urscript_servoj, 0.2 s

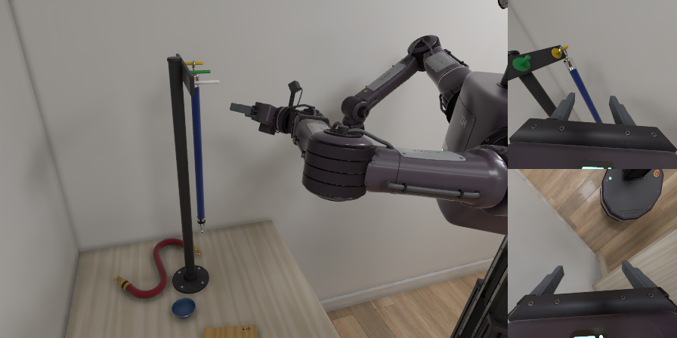R joints -44 111 12 119 -53 -2 128, 350 -373 260, 0 0 -100, 0 100 0, 110. L joints 95 21 -104 101 3 -60 -108, 650 -89 586, 95 -31 -5, -29 -84 -46, 65. Torso joints 872. Base. Camera 348 774 902, 25 -84 -48, -95 -31 3
servoj([-0.7690, 1.9311, 0.2029, 2.0712, -0.9243, -0.0399, 2.2341]) # right
rq_move(0) # right
servoj([1.6605, 0.3751, -1.8162, 1.7544, 0.0546, -1.0559, -1.8845]) # left
rq_move(105) # left
set_torso([0.872])
set_base([0.000, 0.000, 0.0000])

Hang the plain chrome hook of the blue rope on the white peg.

servoj([1.5995, 0.2883, -1.7076, 1.6402, 0.0622, -1.1833, -1.8079]) # left
set_base([0.000, 0.000, -0.0003])
